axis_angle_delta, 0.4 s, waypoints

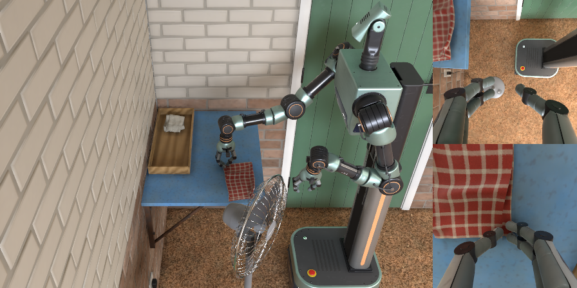R 605 -95 843, 1 0 -100, 99 17 1, 4, tips 0 -11 146, 12 9 146, -12 10 147. L 275 179 942, 10 -26 -96, -99 0 -11, 34, tips 0 27 145, 12 -25 147, -12 -25 146. Base. Camera 640 1589 2322, 0 -78 -63, -100 0 -1

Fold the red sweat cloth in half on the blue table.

right position: 0.0 0.0 -0.8; rotation: 0.61 -0.71 -0.35 0.1; gripper: 0.5; thumb: 0.0 0.0 0.0; index: 0.0 0.0 0.0; middle: 0.0 0.0 0.0
left position: 0.0 0.1 0.0; rotation: -0.98 0.04 -0.21 0.3; gripper: 3.5; thumb: 0.0 0.0 0.0; index: 0.0 0.0 0.0; middle: 0.0 -0.1 0.0
base: -0.1 0.1 0.0
